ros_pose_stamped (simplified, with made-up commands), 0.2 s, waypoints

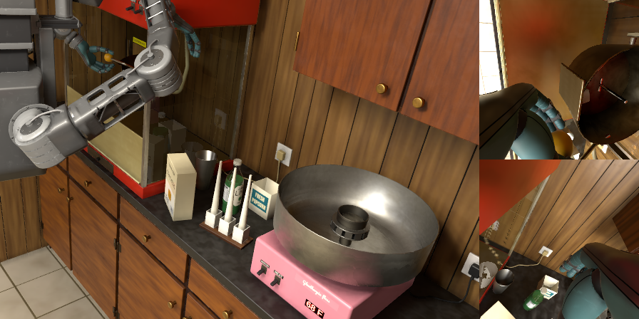R 529 41 576, 0 0 -100, 100 0 0, 96, tips 15 -12 123, 21 106 124, 4 106 125, -13 107 122. L 480 540 399, 76 -65 -3, -10 -17 98, 43, tips 16 -13 125, 21 -71 126, 4 -71 125, -12 -72 122. Base. Camera -179 -1325 997, 53 71 -46, 83 -54 13
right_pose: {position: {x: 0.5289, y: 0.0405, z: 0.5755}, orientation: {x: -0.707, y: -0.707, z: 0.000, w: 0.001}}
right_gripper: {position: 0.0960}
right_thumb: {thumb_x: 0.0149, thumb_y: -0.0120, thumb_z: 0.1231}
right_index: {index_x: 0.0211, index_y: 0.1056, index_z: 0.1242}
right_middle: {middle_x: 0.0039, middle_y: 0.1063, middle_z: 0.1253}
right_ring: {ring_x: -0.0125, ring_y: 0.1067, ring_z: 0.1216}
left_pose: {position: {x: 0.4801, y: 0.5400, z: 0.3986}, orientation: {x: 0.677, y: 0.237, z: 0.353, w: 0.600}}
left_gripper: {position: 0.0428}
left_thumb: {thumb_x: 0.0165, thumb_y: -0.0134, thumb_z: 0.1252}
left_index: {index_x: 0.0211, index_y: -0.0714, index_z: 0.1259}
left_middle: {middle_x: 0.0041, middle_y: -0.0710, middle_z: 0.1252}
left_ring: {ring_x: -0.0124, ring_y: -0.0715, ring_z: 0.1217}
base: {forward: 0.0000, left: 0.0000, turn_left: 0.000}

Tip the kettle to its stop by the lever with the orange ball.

right_pose: {position: {x: 0.5287, y: 0.0402, z: 0.5753}, orientation: {x: -0.707, y: -0.707, z: 0.000, w: 0.000}}
left_pose: {position: {x: 0.4704, y: 0.5379, z: 0.3544}, orientation: {x: 0.718, y: 0.179, z: 0.348, w: 0.575}}
left_gripper: {position: 0.0271}
left_thumb: {thumb_x: 0.0145, thumb_y: -0.0270, thumb_z: 0.1232}
left_index: {index_x: 0.0211, index_y: -0.0712, index_z: 0.1259}
left_middle: {middle_x: 0.0042, middle_y: -0.0712, middle_z: 0.1252}
left_ring: {ring_x: -0.0124, ring_y: -0.0714, ring_z: 0.1217}
base: {forward: 0.0001, left: -0.0001, turn_left: 0.000}
